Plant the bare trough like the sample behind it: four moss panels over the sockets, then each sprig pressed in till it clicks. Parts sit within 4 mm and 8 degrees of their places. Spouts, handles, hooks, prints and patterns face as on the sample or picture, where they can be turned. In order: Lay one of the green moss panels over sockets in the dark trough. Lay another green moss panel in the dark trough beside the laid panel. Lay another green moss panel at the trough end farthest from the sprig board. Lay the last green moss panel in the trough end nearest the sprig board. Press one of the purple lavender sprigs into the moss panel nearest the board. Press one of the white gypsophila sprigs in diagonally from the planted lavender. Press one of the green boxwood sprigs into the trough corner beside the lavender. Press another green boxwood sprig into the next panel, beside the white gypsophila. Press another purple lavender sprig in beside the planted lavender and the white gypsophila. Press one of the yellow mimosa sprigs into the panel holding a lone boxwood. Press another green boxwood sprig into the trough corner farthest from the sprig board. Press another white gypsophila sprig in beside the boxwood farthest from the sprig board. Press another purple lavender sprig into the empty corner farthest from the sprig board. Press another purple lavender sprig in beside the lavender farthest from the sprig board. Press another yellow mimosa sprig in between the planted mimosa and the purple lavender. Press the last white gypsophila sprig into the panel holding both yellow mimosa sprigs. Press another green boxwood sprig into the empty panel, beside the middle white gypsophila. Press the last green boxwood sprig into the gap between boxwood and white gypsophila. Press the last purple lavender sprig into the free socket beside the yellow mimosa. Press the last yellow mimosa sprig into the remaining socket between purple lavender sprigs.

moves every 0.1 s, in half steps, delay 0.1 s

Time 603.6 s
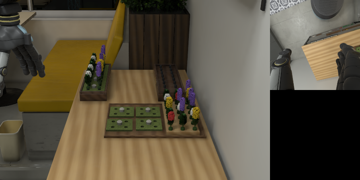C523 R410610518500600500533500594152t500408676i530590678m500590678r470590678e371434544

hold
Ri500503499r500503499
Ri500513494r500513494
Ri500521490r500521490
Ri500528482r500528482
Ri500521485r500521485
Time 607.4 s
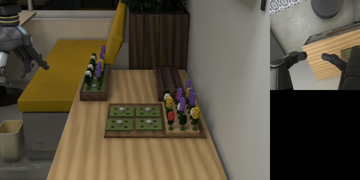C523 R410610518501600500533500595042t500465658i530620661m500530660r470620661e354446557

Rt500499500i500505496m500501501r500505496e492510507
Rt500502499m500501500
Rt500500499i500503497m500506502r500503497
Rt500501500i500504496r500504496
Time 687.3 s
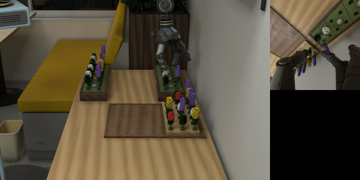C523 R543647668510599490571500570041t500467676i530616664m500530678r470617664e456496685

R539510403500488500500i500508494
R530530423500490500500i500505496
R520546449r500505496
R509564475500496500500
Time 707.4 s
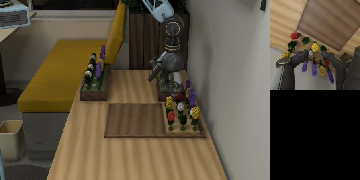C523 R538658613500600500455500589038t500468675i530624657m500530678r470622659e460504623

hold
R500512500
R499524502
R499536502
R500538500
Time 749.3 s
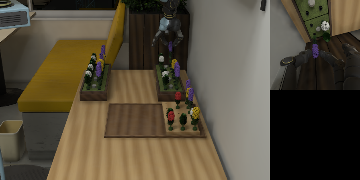C523 R549650766509593535405497532020t500478675i530596676m500521678r470594676e468525677

R498510499
R498510499
R498510499
R500510500
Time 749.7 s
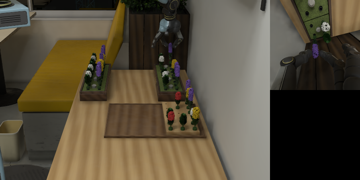C523 R549652766509593535405497532020t500478675i530596676m500521678r470594676e468527677

R500510500
R500510500
R500510500
R500508500
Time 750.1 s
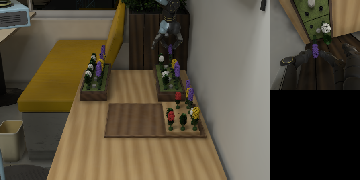C523 R549655766509593535405497531020t500478675i530596676m500521678r470594676e469528677

R500508500
R500508500
R500500500
hold
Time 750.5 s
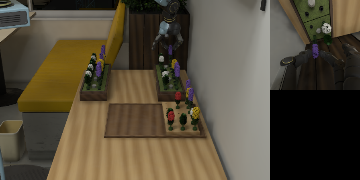C523 R549655766509593535405497531020t500478675i530596676m500521678r470594676e469529677

hold
hold
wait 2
R499510502
R499520502
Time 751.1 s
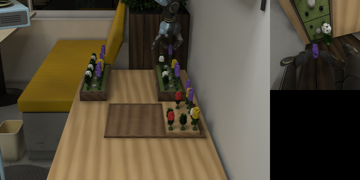C523 R549655766509593535405497532020t500478675i530596676m500521678r470594676e469529677

R499520502499498502500
hold
R497508501
R496500500
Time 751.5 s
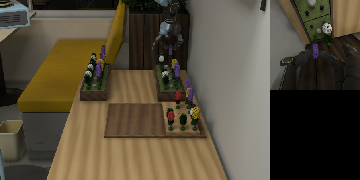C523 R550656766509593535405497531019t500478675i530596676m500521677r470594676e469530678

R496498500
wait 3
R498502499t500505499m500492497
Rt500501500m500499500
R497504501t500499500m500501500
R497502501
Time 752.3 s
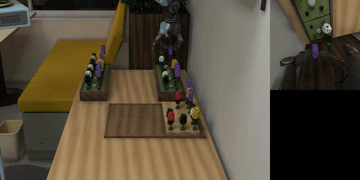C523 R550655766508593535405497531021t500477676i530596676m500521678r470594676e469530677

R497490501t500499500m500501500
R499474497t500499500m500501500
R500458484500502500500t500497500m500503500
R504450465t500497499
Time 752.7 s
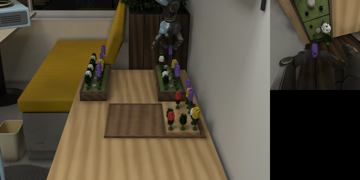C523 R549654766508593535405497531024t500475676i530596676m500522678r470594676e468528677

R506458432497506501500t500498499i500507497r500507497
R511472405497508501500t500499500i500516491r500518490
R511488389496508502500i500519489m500501500r500520489
R511494384496508502500i500516490r500518488
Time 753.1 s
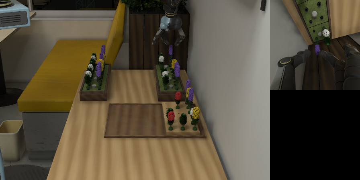C523 R551645751510594533406498535029t500472676i530605671m500525678r470605671e468517665

R510498386495508501500i500515489r500514489
R510498386495510501500i500510492r500510492
R508500385495510501500i500507494r500507494
R511498384496510502500r500504497
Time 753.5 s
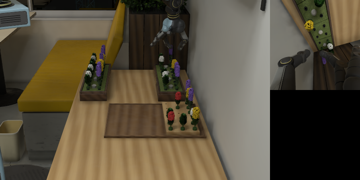C523 R553645728511595530409498541030t500472676i530622659m500525678r470622659e467511653

R510500386496508502500i500502498
R510500386496508502500
R510500386495508501500
R511500384495510501500
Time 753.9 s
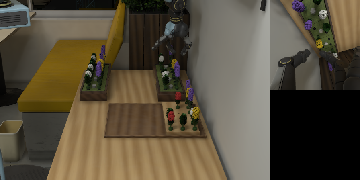C523 R555645705512596527411498546030t500472676i530624657m500525678r470625657e465509640

R513498385495510501500
R510502386496510502500
R510500386496508502500
R510500386496510502500
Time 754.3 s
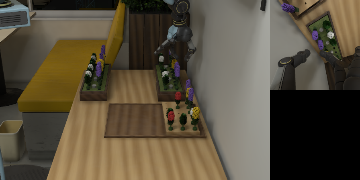C523 R557645685512596524414498552030t500472676i530625657m500525678r470625657e463508632

R510500386495510501500
R510500386495510501500
R510500386495508501500
R511500384496508502500
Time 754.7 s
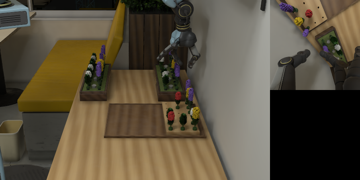C523 R559645659513597519418499558030t500472676i530625657m500525678r470625657e460508619

R510506386496510502500
R512510387496510502500
R510522398495508501500
R509534411496508500500
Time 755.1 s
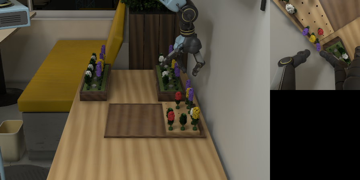C523 R562646636512598517422499563030t500472676i530625657m500525678r470625657e459513610

R505538443
R502532471
R500518491
hold
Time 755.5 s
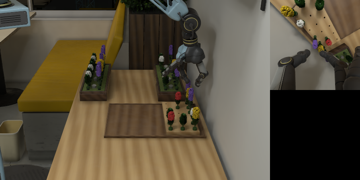C523 R563652625512598515424500565030t500472676i530625657m500525678r470625657e459518607

hold
hold
hold
R499510502
R497522501
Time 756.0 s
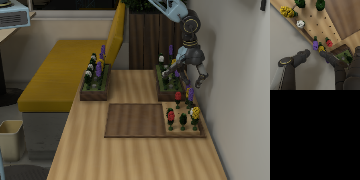C523 R563653625513598515424500565030t500472676i530625657m500525678r470625657e460518607

R497536501
R500538500
R500534500
R500522500t500502500m500498500
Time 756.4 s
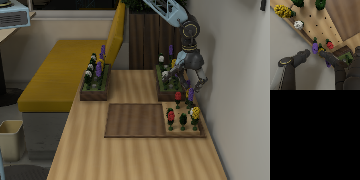C523 R562660625512598515424500565030t500472676i530625657m500525678r470625657e461523607

R498514499t500505500m500495500
R500506500t500505500
Rt500505500m500495500
Rt500501500m500499500
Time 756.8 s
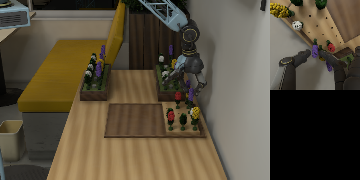C523 R562663625512598515424500565023t500476676i530625657m500522678r470625657e461525607

Rt500503499i500498501m500494498r500499501
R500498500t500507497i500493506m500488495r500495504
R500486500t500509496i500493506m500485494r500492506
R500470500i500492506r500492506
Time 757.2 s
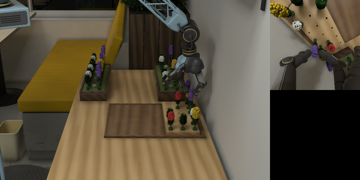C523 R562662625512598515424500565019t500477675i530620661m500520677r470620661e461524607

R500440500t500509497i500492506r500492506
R499416502i500492506r500492506
R501394510499500502500i500492505m500487496r500492505
R502390522i500492505r500492505
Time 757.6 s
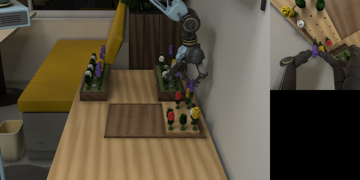C523 R562647626513598514424500565017t500479675i530611668m500519677r470611668e458513607

R503396543i500492505r500492505
R504410562i500492505r500492505
R504432585i500492505r500492505
R507454601i500493503r500493504
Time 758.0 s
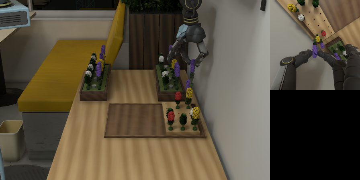C523 R563628637512598514424500565016t500479675i530601674m500518677r470602673e456501614

R505480613
R504494615
R501502616i500498501
R499502615
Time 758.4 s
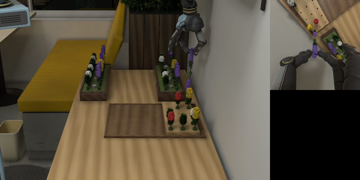C523 R564626660512598514424500565016t500479675i530596675m500518677r470597676e458499626

R496504615
R495504614
R492506615
R492506615
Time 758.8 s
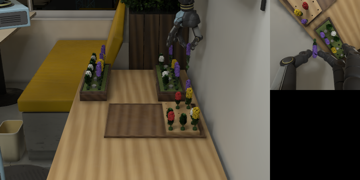C523 R563627683512598514424500565016t500479675i530595676m500518677r470597676e461499640

R490504614
R486504614
R483504615
R481506614
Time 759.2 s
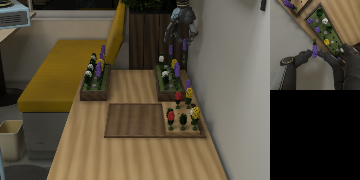C523 R560628706512598514424500565016t500479675i530595676m500518677r470597676e462500654

R481504614
R480506613
R478506612
R474512610
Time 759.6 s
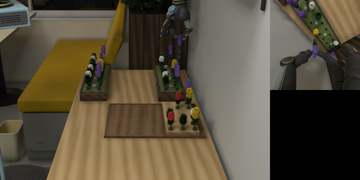C523 R556629729511598514424500565016t500479675i530595676m500518677r470597676e462502668

R474520607
R474532602
R477550586
R482564564501502498500
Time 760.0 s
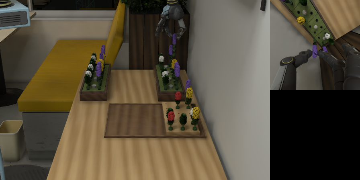C523 R551635749511598514424499565016t500479675i530595676m500518677r470597676e462508681

R491558536
R496542516
R498520503
hold
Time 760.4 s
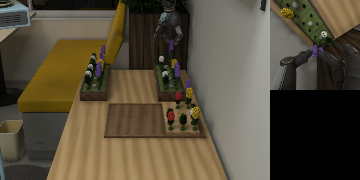C523 R550644754512598514424500566016t500479675i530595676m500518677r470597676e463513686

R500498500
hold
hold
hold
hold
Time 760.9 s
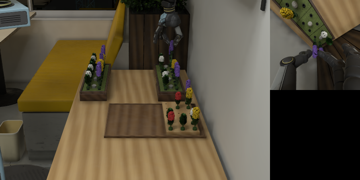C523 R550645754512598514424500565016t500479675i530595676m500518677r470597676e463514686

R499510502
R501522503502500501500
R501530503
R502528501
R498526499
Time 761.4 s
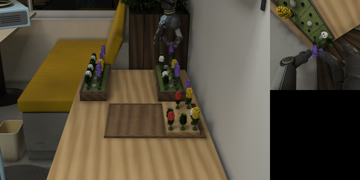C523 R550648754512598515424499565016t500479675i530595676m500518677r470597676e464516686

R498522499
R500518500
R500516500
R500514500
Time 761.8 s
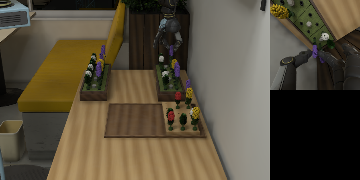C523 R550653754512598515424499565016t500479675i530595676m500518677r470597676e464520686

R500512500
R500510500
R500512500
hold
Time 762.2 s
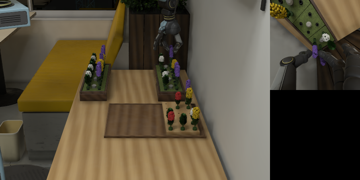C523 R550655754512598515424499565018t500478675i530595676m500519677r470597676e465521687

hold
R497500501
R497492501
R500492500
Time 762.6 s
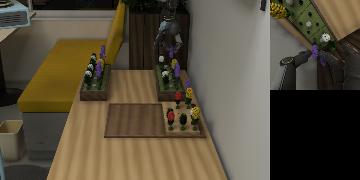C523 R550655754512598515424499565019t500477675i530595676m500520678r470597676e465521687

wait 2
Rt500505499m500493498
R499496502t500501500m500499500
Rt500499500m500501500
R500496500
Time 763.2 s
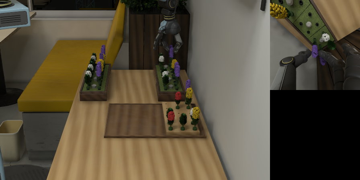C523 R550655754512598515424499565022t500475676i530595676m500521678r470597676e465521687

R499486497t500499499m500501499
R499474493t500502499m500499499
R501462470499500502500t500498499m500502499
R502460444498502503500t500494500i500508496m500506500r500508496
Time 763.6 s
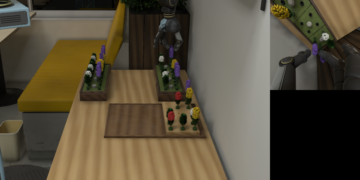C523 R550651754512598515424499565023t500475676i530595676m500522678r470597676e464519686

R507468412498504503500t500493500i500517491m500508500r500516491
R508480394498506503500i500517490r500516490
R509490383496506502500i500516490r500513491
R509496383496504502500i500514489
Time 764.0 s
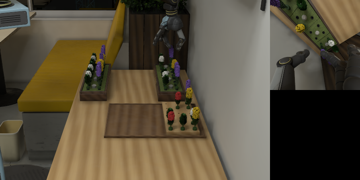C523 R551646736511598514426499568036t500469676i530610668m500529678r470612668e464511676

R509498383496504502500i500512491r500507495
R509498383498506503500r500507495e501484441
R509498383497506505500i500504496
R509498383495506504500r500505496
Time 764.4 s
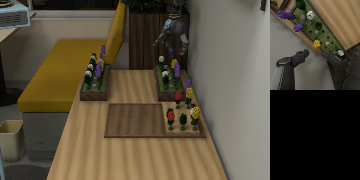C523 R553645709509599511429499570038t500469676i530624657m500530678r470617663e464506660

R507500382496506502500r500507494
R510498381496506502500i500505496
R509498383496504502500i500505496
R509498383495504504500r500502498
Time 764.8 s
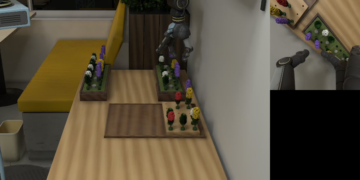C523 R555645689508599509431499573038t500469676i530621660m500530678r470623658e464505651

R508500385498506503500
R509498383498506503500
R509498383496506502500r500502498
R509498383496506502500r500503497
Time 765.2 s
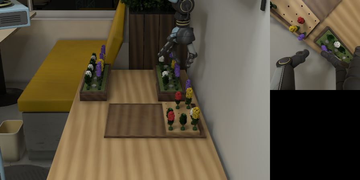C523 R557644662506600506434499575038t500469676i530625657m500530678r470622659e463505636

R508500385496506502500
R509500383496506502500
R511498384496504502500r500504496
R509498383498504503500
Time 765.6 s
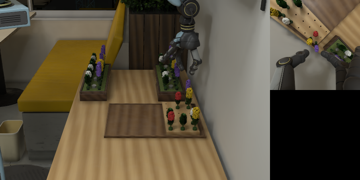C523 R559644639504600504437500578038t500469676i530625657m500530678r470622659e462508625

R509498383498506503500
R509500383496506502500
R511500384496506502500
R509502383495506504500
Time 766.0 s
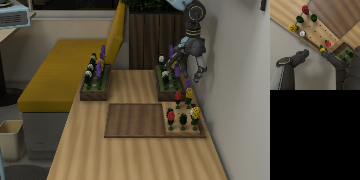C523 R561644615502600502440499580038t500469676i530625657m500530678r470622659e461513615

R508512385496506502500
R508526389496504502500
R506548409496504502500
R506562430
